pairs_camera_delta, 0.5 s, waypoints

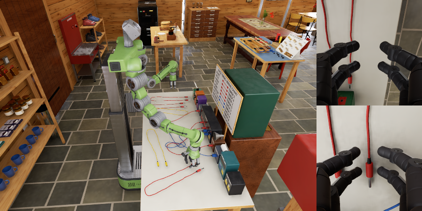R 225 399 1318, -4 83 55, -45 -51 73, 25, tips 18 -21 147, 18 21 147, -18 21 147, -18 -21 147. L 153 -197 2039, 2 82 58, -5 -57 82, 30, tips 18 23 147, 18 -23 147, -18 -23 147, -18 23 147. Base. Camera 1918, -3 -82 -57

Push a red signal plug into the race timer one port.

R: position x=+0 y=+11 z=+7 rotation rx=-0.3 ry=-0.2 rz=-0.3 grip=-9 thumb thumb_x=+0 thumb_y=+6 thumb_z=+0 index index_x=+0 index_y=-5 index_z=+0 middle middle_x=+0 middle_y=-5 middle_z=+0 ring ring_x=+0 ring_y=+5 ring_z=+0 | L: position x=+0 y=+0 z=+0 grip=+1 thumb thumb_x=+0 thumb_y=+0 thumb_z=+1 index index_x=+0 index_y=+0 index_z=+0 middle middle_x=+0 middle_y=+0 middle_z=+0 ring ring_x=+0 ring_y=+0 ring_z=+0 | base forward=+0 left=+0 turn_left=+0.0
